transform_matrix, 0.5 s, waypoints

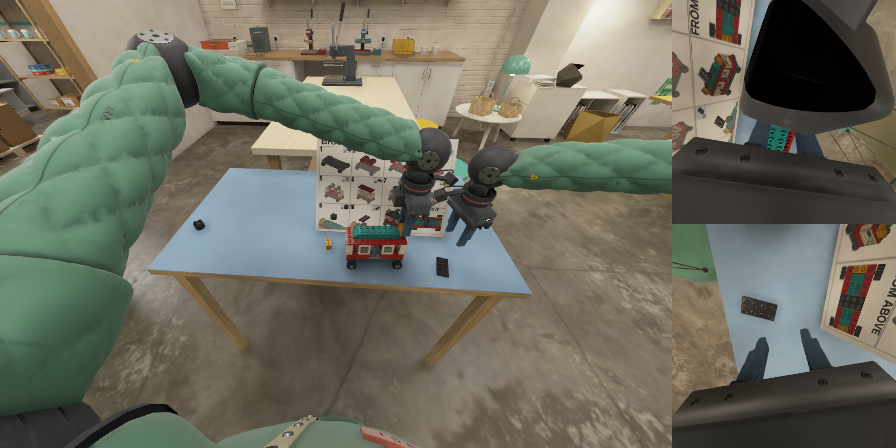R 606 -278 90, 0 0 -100, 96 28 0, 45. L 583 -128 129, 0 0 -100, -99 -11 0, 30. Base. Head 6 43. Camera 144 5 540, 72 8 -69, 11 -99 0
right matrix: -0.284 0.959 -0.003 0.606 0.959 0.284 0.001 -0.278 0.002 -0.003 -1.000 0.090; gripper: 0.045
left matrix: 0.110 -0.994 0.002 0.583 -0.994 -0.110 0.004 -0.128 -0.004 -0.002 -1.000 0.129; gripper: 0.030
base: 0.000 0.000 0.000
head: 0.107 0.751

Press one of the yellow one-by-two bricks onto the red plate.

left matrix: 0.110 -0.994 0.002 0.585 -0.994 -0.110 0.004 -0.129 -0.004 -0.002 -1.000 0.123; gripper: 0.020
